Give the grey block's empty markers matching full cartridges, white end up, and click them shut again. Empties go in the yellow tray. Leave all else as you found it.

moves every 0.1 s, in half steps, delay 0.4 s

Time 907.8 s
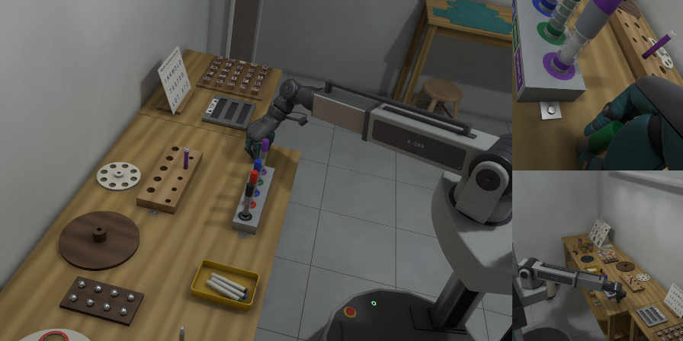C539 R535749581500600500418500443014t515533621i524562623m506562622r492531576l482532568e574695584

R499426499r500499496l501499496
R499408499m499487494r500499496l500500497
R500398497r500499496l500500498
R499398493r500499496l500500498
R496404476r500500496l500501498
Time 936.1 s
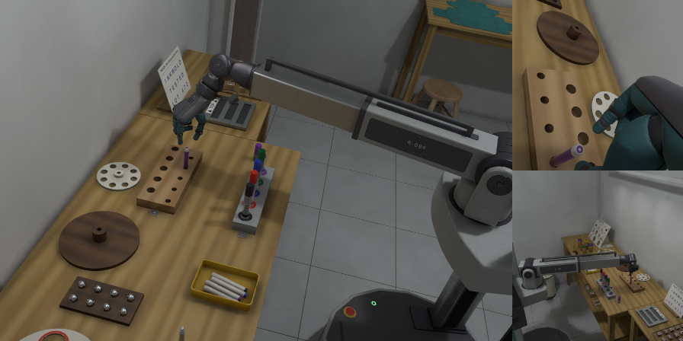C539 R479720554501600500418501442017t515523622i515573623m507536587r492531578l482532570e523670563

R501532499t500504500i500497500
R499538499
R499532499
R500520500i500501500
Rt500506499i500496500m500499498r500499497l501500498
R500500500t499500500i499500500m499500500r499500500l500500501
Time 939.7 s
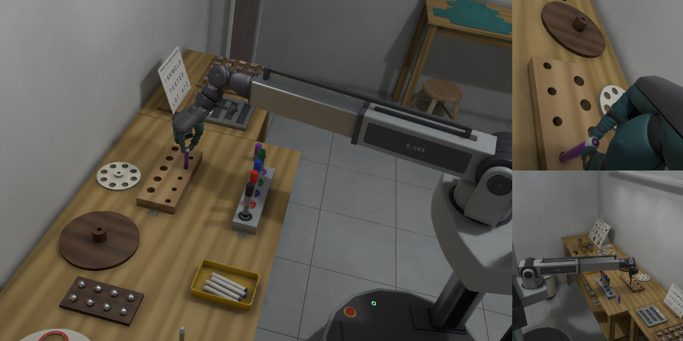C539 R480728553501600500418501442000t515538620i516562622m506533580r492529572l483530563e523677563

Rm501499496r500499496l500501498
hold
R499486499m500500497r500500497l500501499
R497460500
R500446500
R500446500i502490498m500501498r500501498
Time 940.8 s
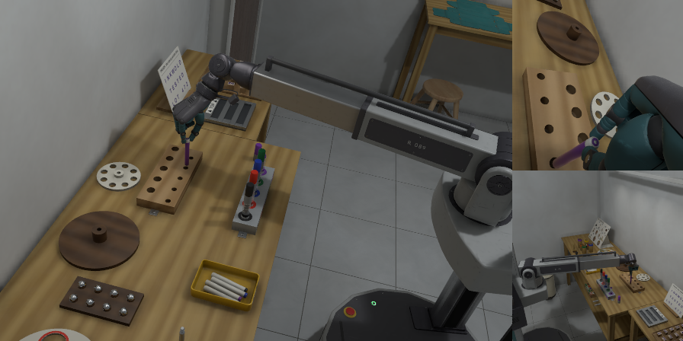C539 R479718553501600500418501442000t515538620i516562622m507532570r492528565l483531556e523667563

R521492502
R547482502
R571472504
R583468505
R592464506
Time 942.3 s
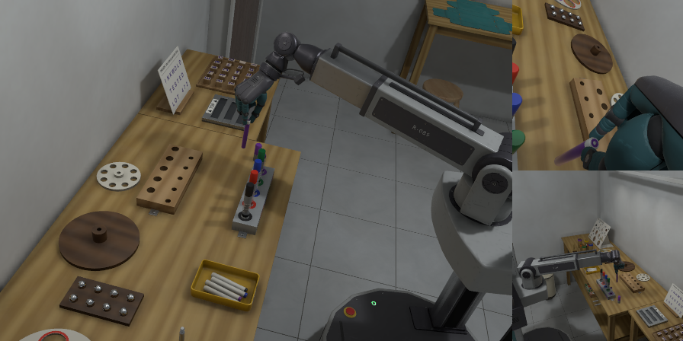C539 R526699557499600500418500443000t515538621i516561622m507533570r493529564l483531556e570653563

hold
R499500501
hold
hold
hold
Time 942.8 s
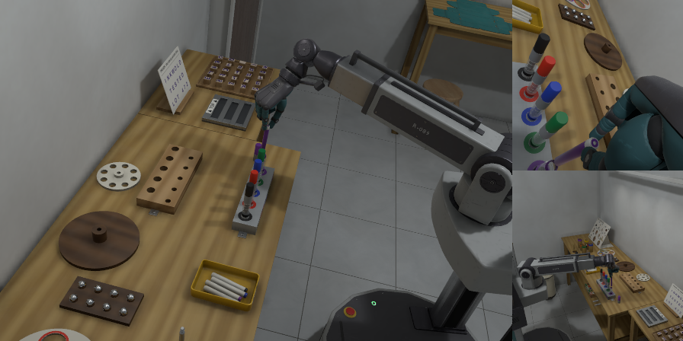C539 R536704557500600500418500443000t515538621i516561622m507533570r493529564l483531556e576657563

R501508501
R506516503
R504518501
R500516500
R499510501
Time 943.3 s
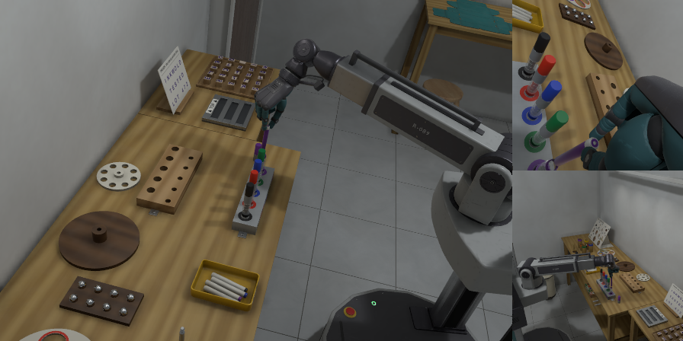C539 R536705558500600500418500443000t515538621i516561622m507533570r493529564l483531556e577657563

hold
hold
hold
R497498500
R497490500
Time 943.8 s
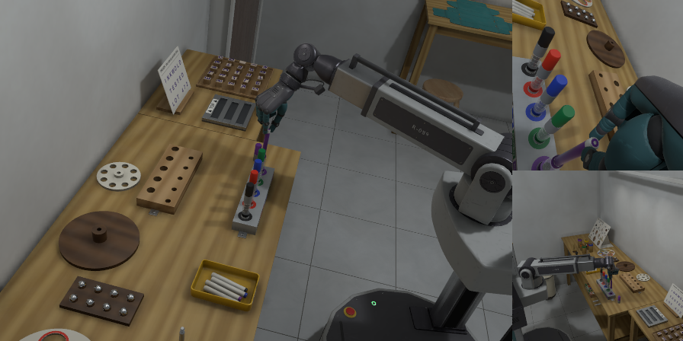C539 R537707558500600500418500442000t515538621i516561622m507533570r493529564l483531556e577660563

R497486500
R499482499t502515494i502489497
hold
hold
R499500501
hold
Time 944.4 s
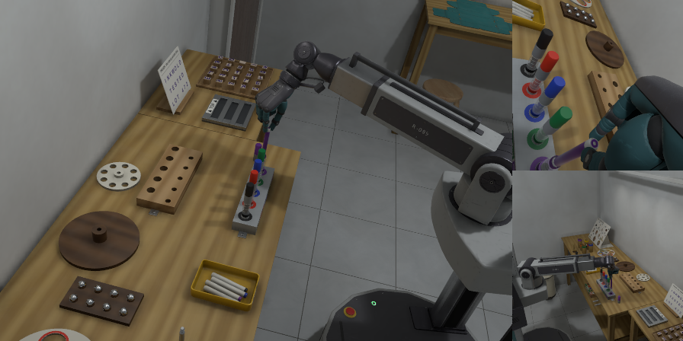C539 R537705558500600500418500443000t515538622i516561622m507533570r493529564l483531556e577658563

R497502500
R496508499
R494516500
R496518501
R497514500
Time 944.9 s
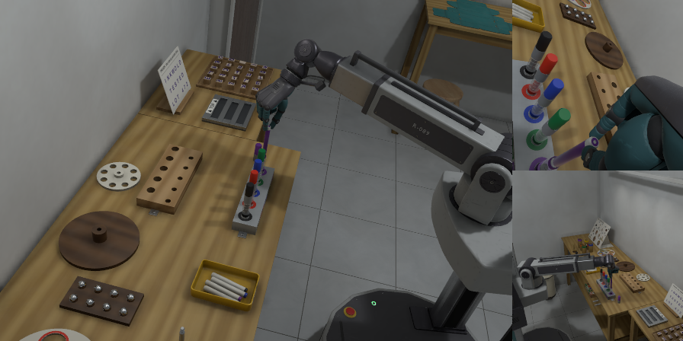C539 R537704558500600500418500443000t515539621i516562622m507533570r493529564l483531556e577657563

R499508499
Rt501512495
hold
R499506501
hold
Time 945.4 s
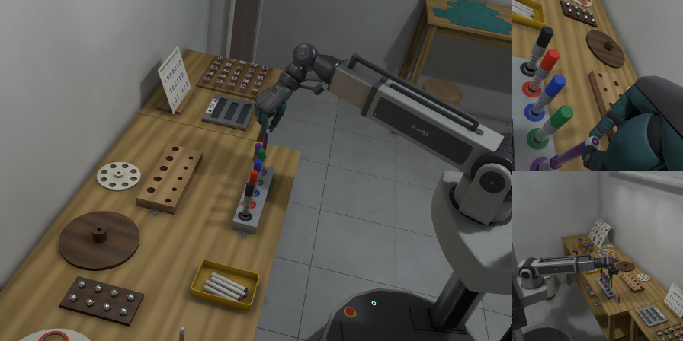C539 R536707558500600500418500442000t515540621i516562622m507533570r493529564l483531556e577660563

R499500501
R499492501
R499488501
R497484500
R499486499
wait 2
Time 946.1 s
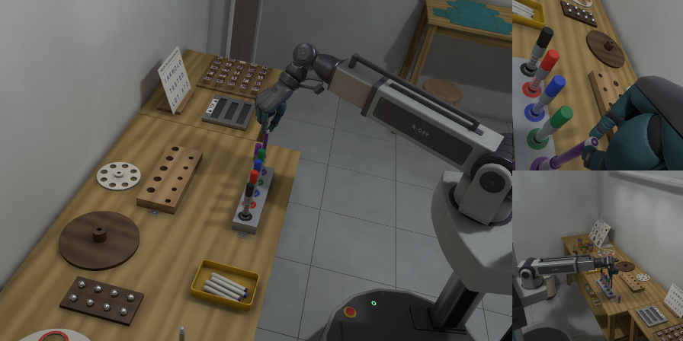C539 R536706558500600500418500443000t515540621i516562622m507533570r493529564l483531556e577659563

hold
R497508500
R497516500
R497518500
R497516500
hold
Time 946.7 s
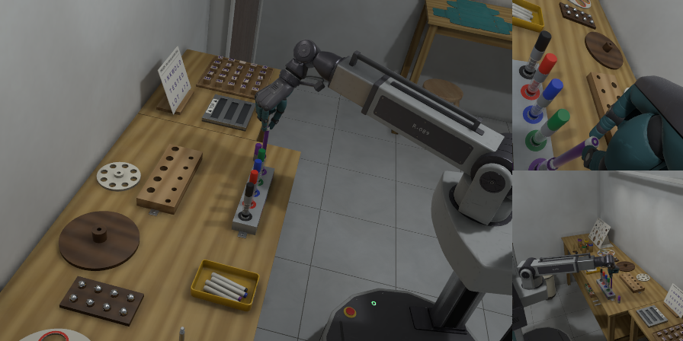C539 R536705558500600500418500443000t515540621i516562622m507533570r493529564l483531556e577658563

hold
hold
R501508501t503519491i503478493m500500501r499500499l500500502
R504506501t505528484i506469487
R504506501i506468487l501500501
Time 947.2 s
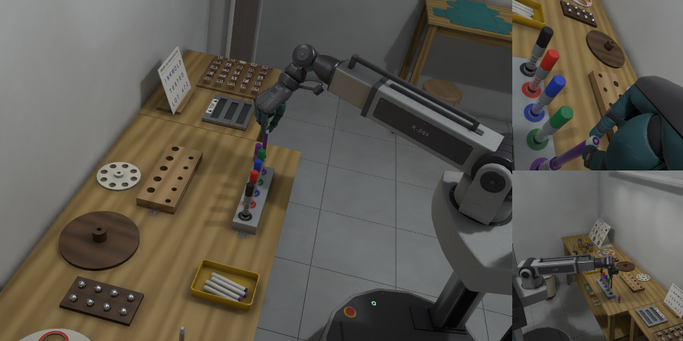C539 R536707558500600500418500442000t515540621i516563622m507533570r493529564l483531556e576660563

R503506503t505528484
Rm500500499
R500510503
R499518501
R500524500
R499528501
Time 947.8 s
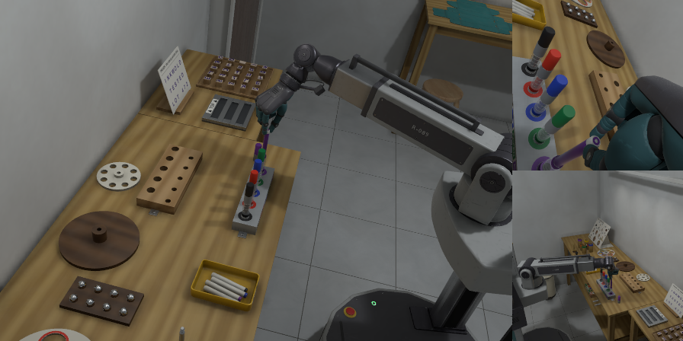C539 R537708558500600500418500442000t515541620i516562622m507533571r492529564l483531557e578660563

R499528501
R499522501
R499516501501500499500
hold
hold
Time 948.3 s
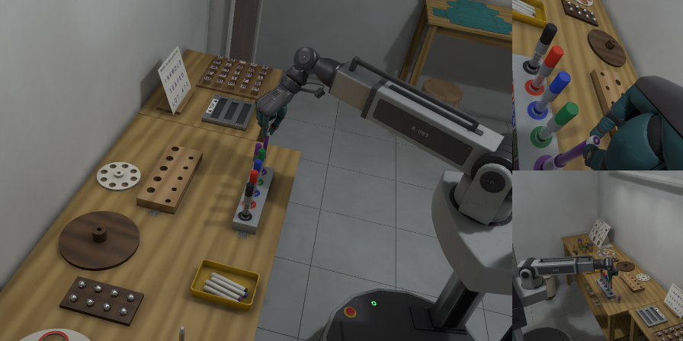C539 R537710558500600499418499443000t515541620i516563622m507533570r492529564l483531557e578663563

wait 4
R500512500
R500518500
R499534501
R499550501
R500560503
R500562503
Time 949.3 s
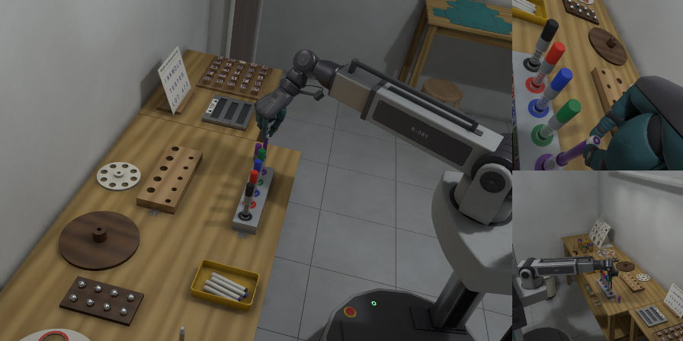C539 R537712558500600500418499443000t515541620i516563622m507533570r492529564l483531557e578664563

R499560501
R500554500
R500546500
R500540500t503521490i504475492
R499528501t501507497i501491498r500500499l500500501
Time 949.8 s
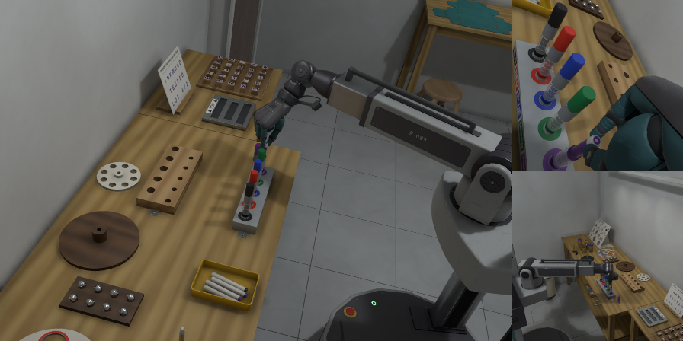C539 R537723558500600499418499443000t515541620i516563622m507533570r492529564l483531557e578674563

Rt500499500i499500500r500500501l501500500
R499518501i496502500r499500500l501500500
Rt502500500r500500499l501500500
Rt501501500i499500500r500500499l499500500
Rt501499500i498501500l500500501
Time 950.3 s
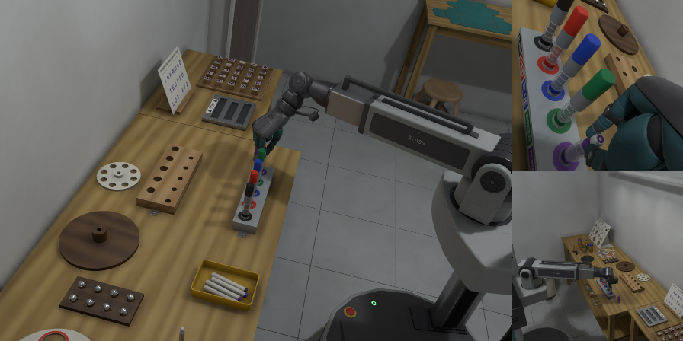C539 R537729558500600499418499443000t514541620i519563623m507533570r492529564l483531557e578678563

Rt501492500i498505500m500500505r500500503l500500504
Rt501489500i498506499m500499507r500501507l500500505
Rt500490501i498505500m500501507r500501505l500501507
Rt500496501i500502500m500501507r500500503l500501509
Ri501499500m499504509r499501503l500500506
R497498500t500499500i501499500r499501503l500500505
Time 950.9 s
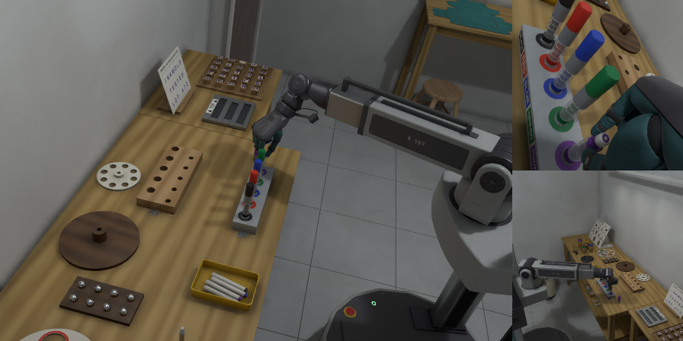C539 R537731558500600500418500443003t515533621i515570623m507533573r492529567l483531559e578679563

R497486500t500498500i500499500r499501503l500501504
R499472499i500499500m500501502r500501503
R500458500m500500502r500501503
R499450501i500499500
R499458501
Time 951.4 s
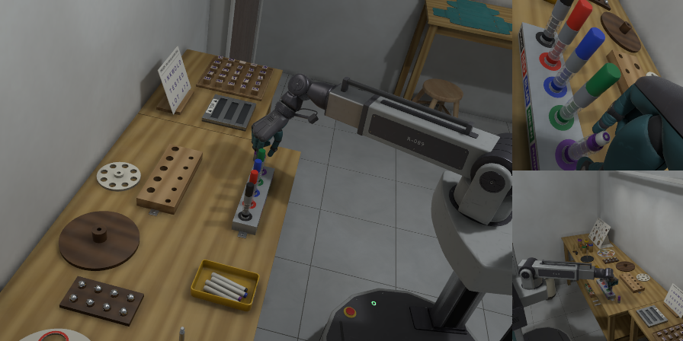C539 R537731558500600500418500443012t515527622i515571623m506536585r491530574l482531568e578678563

R497470500l501500501
R499486499
hold
hold
hold
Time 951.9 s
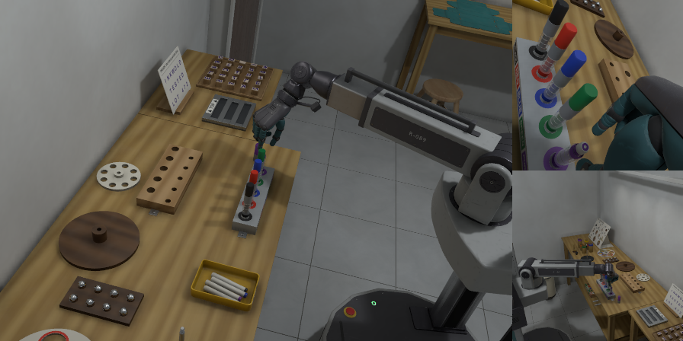C539 R537720558500600500418500443013t515525622i515570623m506536587r491532578l482532570e578670563

Rt500499501i500502500
Rt500492502i501510500m499506511
Rt500480502i504522499m498524528
Rt500471500i506528497m499545533
Rt500474498i506523496m501553523
Ri505512497m502545509
Rm502526501
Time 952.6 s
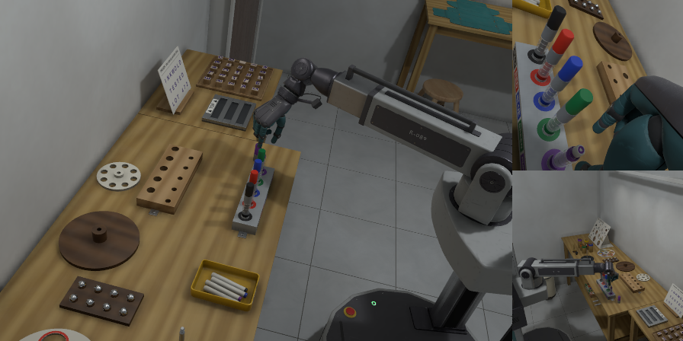C539 R537718558500600500418500443031t515516624i517581623m505544601r491532578l482532571e578669563

hold
Rt500499500
R498506510t500504500i500497501m500497499
R495514527t500507500i500494502m500493500
R494524545t500510500i500491503m500491500
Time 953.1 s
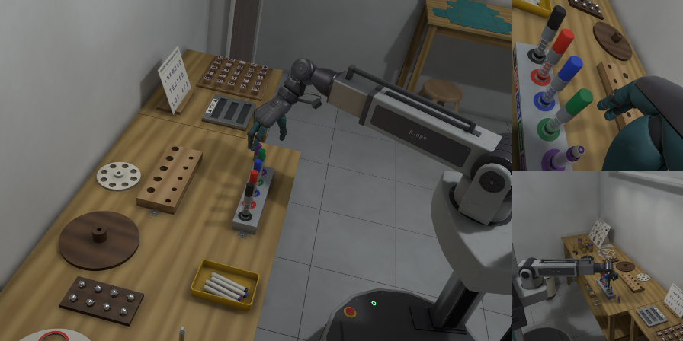C539 R537718558500600500418500443093t515491622i524603619m507604623r491532578l482532571e578669563

R491534562t500510500i500490503m500490500
R491540571t500511500i500490502m500489500
R491540571t500511500i500490501m500489500
R491534562t500509500i500489500m500489500
R494526545t500507500i500496500m500495500
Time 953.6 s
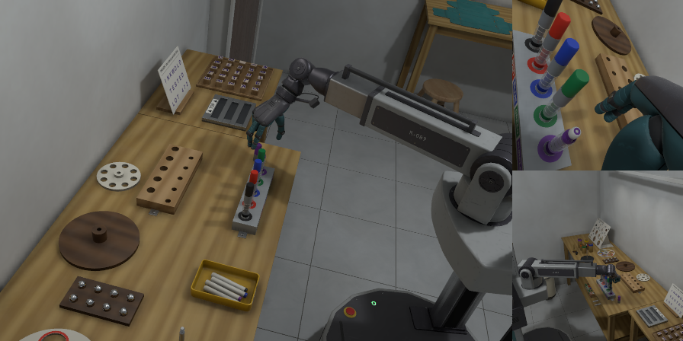C539 R536722565500600500418500443082t515499622i524595622m507596623r491532578l482532571e577671568

R497514525t500506500i500496500m500495500
R498506510t500503500i500496500m500496499
Rt501519496i499484499m499485497r500499497l501500498
Rt500497500i500499500m500498500r500500499l500501500
Rt500496500i500503500
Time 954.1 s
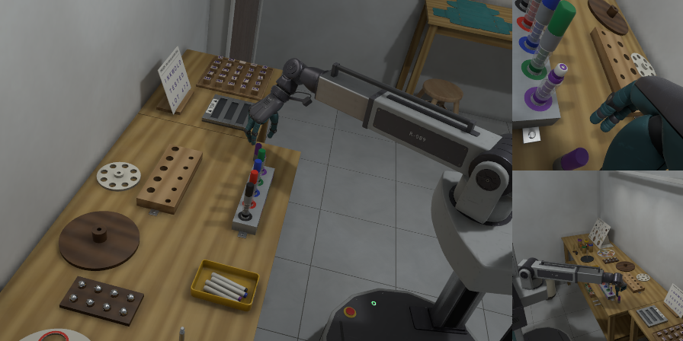C539 R534731581500600500418500443052t515514622i524582623m507581623r491532578l482532571e573680584

R499514499t500493501m500506501r500500501
R499536499t500499500
R499556501m500501500
R499566501
R500562500
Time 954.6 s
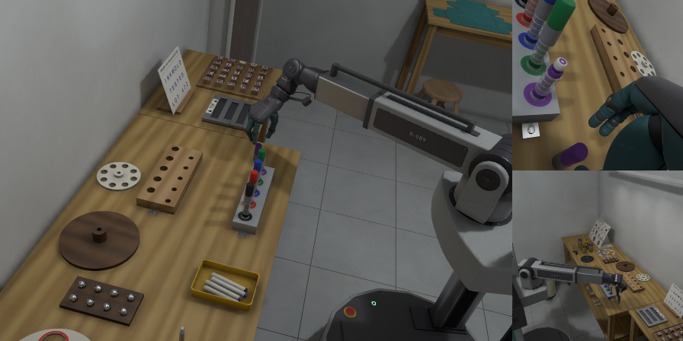C539 R534733581500600500418500443046t515517622i523578623m506577623r491532578l481533570e573681584

R499546499
R500528500
R500514500
hold
hold
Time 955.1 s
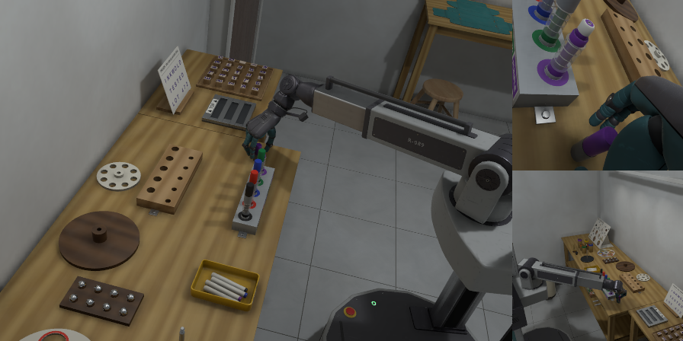C539 R534747582500600500418500443046t515517622i523578623m506578623r491531578l482533570e573693585

Rt500503500i500497500m500497500
Rt500506500i500493500m500493500
Rt500509500i500490500m500490500
Rt500510500i500489500m500490500
Rt500510500i500489499m500490500
Rt500509500i500495500m500495500
Rt500503500i500496500m500496500
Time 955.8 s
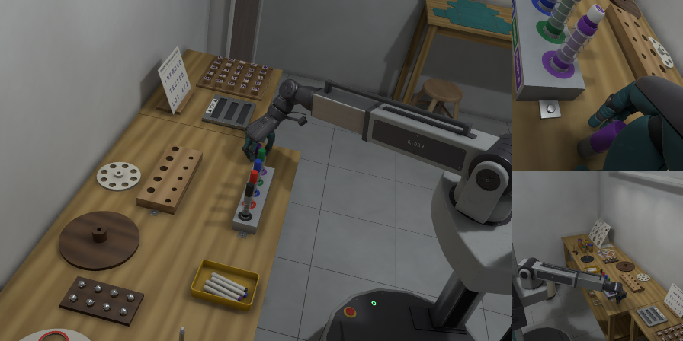C539 R534749582500600500418500443037t515521622i523573623m506573623r491531578l482533570e573695585

Rt500502499i500499500m500498499r500500499l501500500
Rt501512495i499494498m500492497r500499496l501499498
Rt503522491i498490497m499488495l501499496
R499488499t503524489i498488496m499487494r500499496l502499496
R499470499i498487496m499487494r500499496l502500496
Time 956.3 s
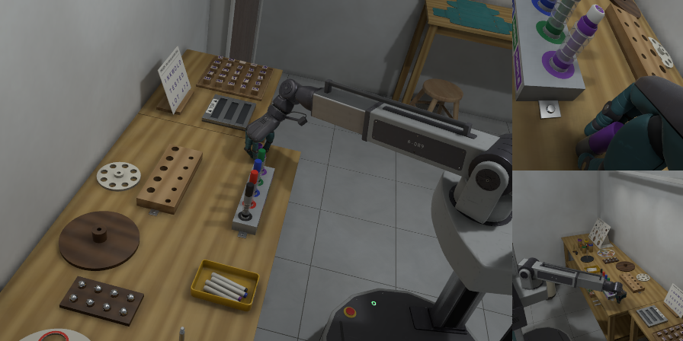C539 R534749582500600500418500443017t515531622i524563623m506563623r491531578l482533570e573695585

R499448493t502523490r500499496l502500496
R499428482r500499496l501499496
R500420466r500499496l500499496
R502424451r500499496l500499496
R504428441r500499496
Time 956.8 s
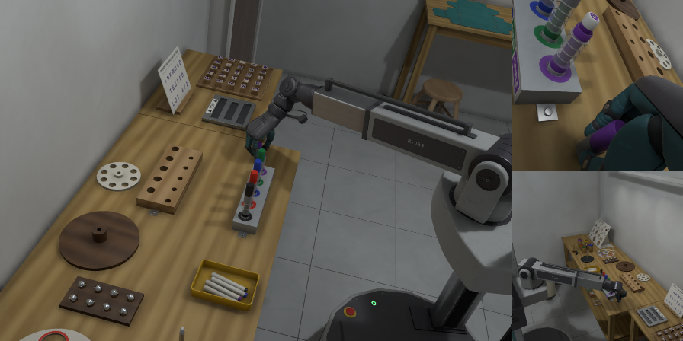C539 R534745581500600500418500443013t516533621i523562622m506561622r492530573l483532565e574689584

R504430438r500499496l501500498
R502438436
R502452439r500500497l500501499
R502478451
R500512475
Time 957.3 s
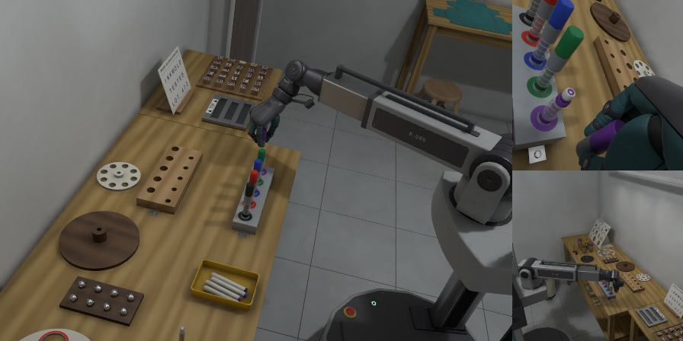C539 R535724570500600500418500443013t516533621i523562622m506561622r492528568l483530559e576672572

R500524492t501522490r500501497
R499516499
hold
hold
hold
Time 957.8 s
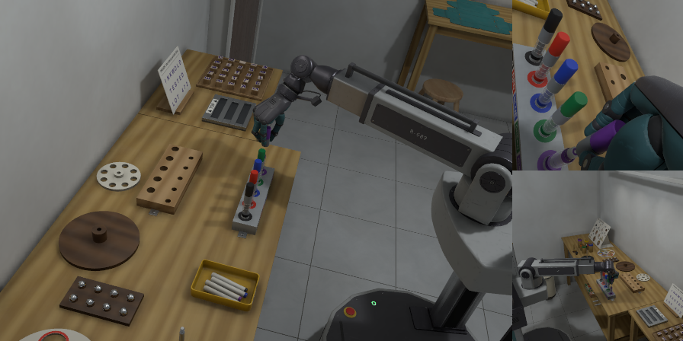C539 R536717558500600500418500443013t516533621i523562622m506561622r492528565l483531557e577668563

R499508501497500503500
R497516503494500506500
R499520501
R500522500499500501500
R499522499
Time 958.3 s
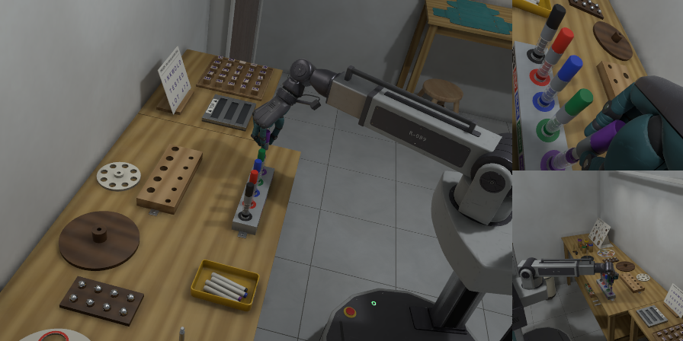C539 R536720558499600499418499443013t515533621i523561622m505561622r492529564l483531557e577670563

R499520499
R499518499
R500516500t501517494i499490498m500490496
R500510500t500506498i500497499m500497499r500500499
Rt500499500i500501500m500501500r500500499l500500499
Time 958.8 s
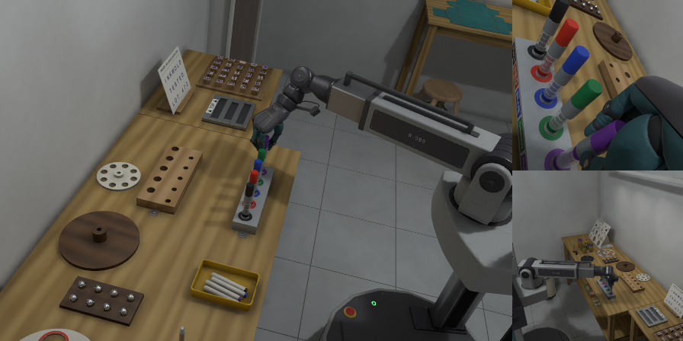C539 R536725558497600497418496443013t515533621i523561622m505561622r492529564l483531557e578675564

Rr499500500l499500500
Ri499501500m500501500r499500500l500500501
Rt500499500i500501500r500500501l501500501
Rt500497500i500503500m500503500r501500500l501500500
Rt500492500i500508499m500507500r500500503l500500502
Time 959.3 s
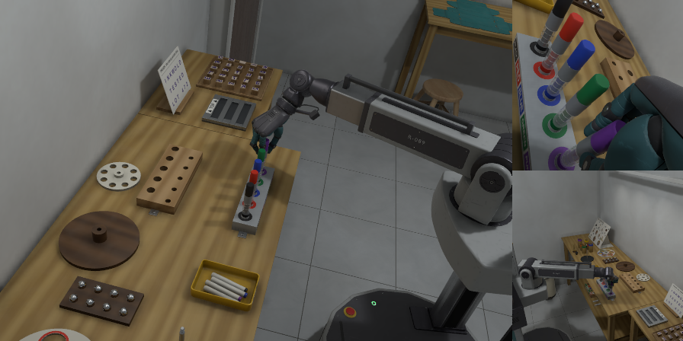C539 R536727558497600497418496443017t515531621i524563623m506563623r492529564l482531556e578677564

Ri500509500m500508500r499501507l500499506
Rt500495501i500505500m501505500r499501505l500500510
R499496499l500500505
R499478499r500501503l500502508
R497456500501500499500r500501503
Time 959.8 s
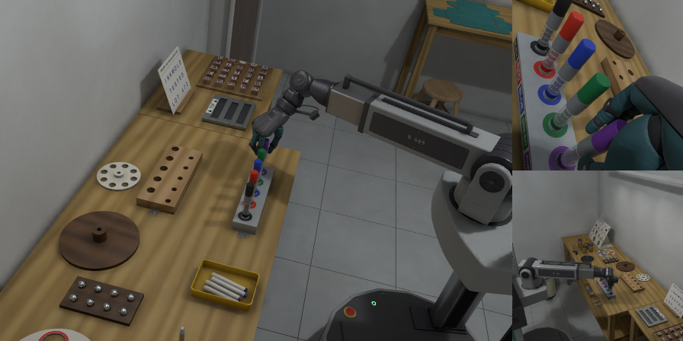C539 R536728558497600497418496443030t515525621i523570623m506570623r492529568l482531559e578677564

R497434500504500496500r500501503
R494422497504500496500r500501503
R479442487
R466476480500500497500r500500502
R472506485l500500501
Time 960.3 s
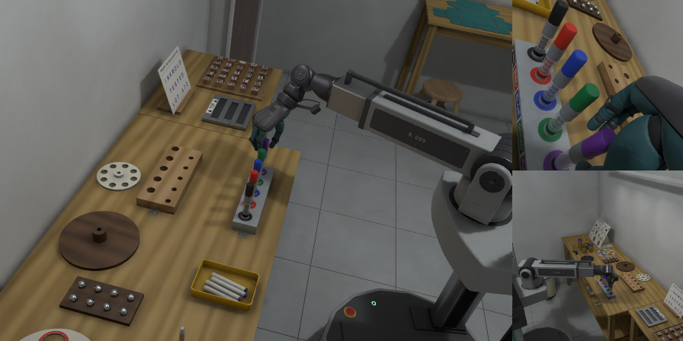C539 R536719558499600499418498443034t515523622i523572623m507572623r492531575l482532569e578669563

R487520496
R497524500
R500520500
R497526500
R496530501
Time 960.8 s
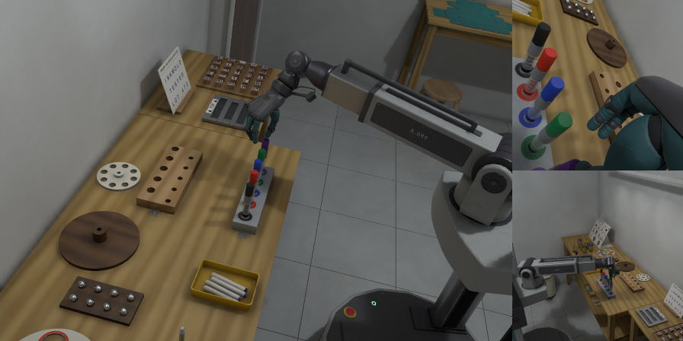C539 R531712554501600500418500443034t515523622i523572623m507572623r492532578l482532570e573663560

hold
R497524500
R497506500t500497503
R499484504499500504500
R503462523t499497503
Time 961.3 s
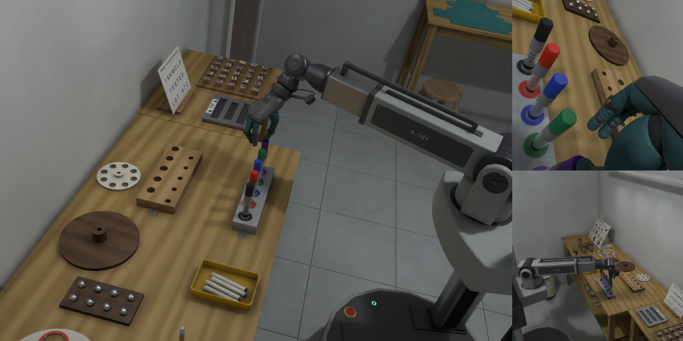C539 R532714554502600500418502443032t515525620i523572623m507572623r492532578l482532570e572665560

R509448544t500497500i500502500m500502500
R512464567t500497499i500504500m500504500
R513490577
R510504565
R505504545
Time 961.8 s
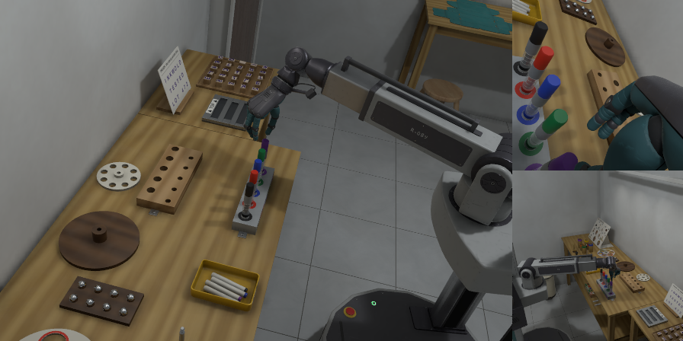C539 R532707559500600500418500443036t515521623i523572623m507572623r492532578l482532571e573659564

R503502523
hold
hold
hold
R497500500
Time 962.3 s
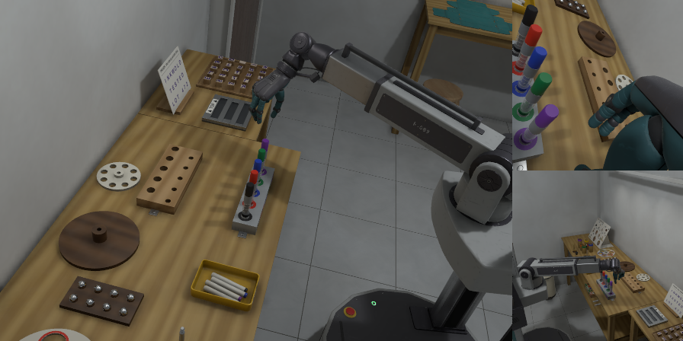C539 R535706574500600500418500443042t515519622i523576623m507576623r492532578l482532571e574658577

hold
hold
hold
hold
hold
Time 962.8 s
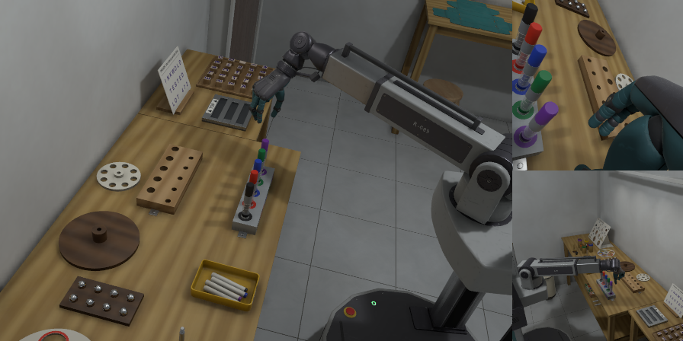C539 R535706574500600500418500443042t515519622i523576623m507576623r492532578l482532571e574658577

hold
hold
hold
hold
hold
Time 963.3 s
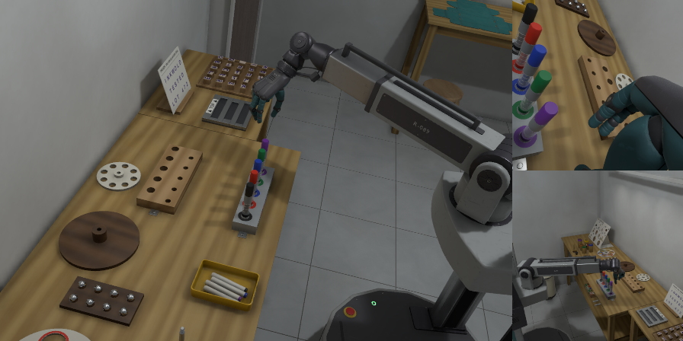C539 R534706574500600500418500443042t515519622i523576623m507576623r492532578l482532571e574658577

done
